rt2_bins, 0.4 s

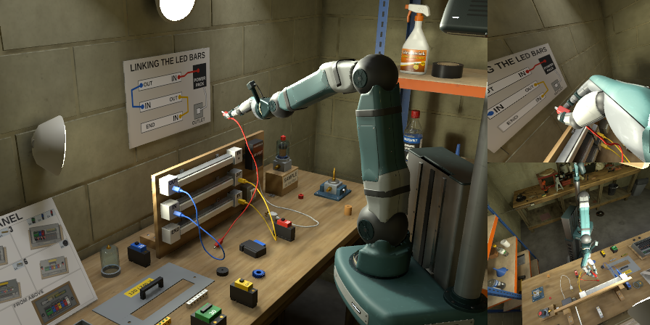R 330 -556 417, 79 -43 -44, -45 -89 5, 3, tips 16 34 124, 16 59 126, 7 45 63. Base. Camera 581 1018 822, -17 -93 -33, -98 18 0

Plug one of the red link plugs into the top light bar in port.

0 91 113 69 152 149 117 255 129 129 127 129 126 128 128 128 128 128 128 128
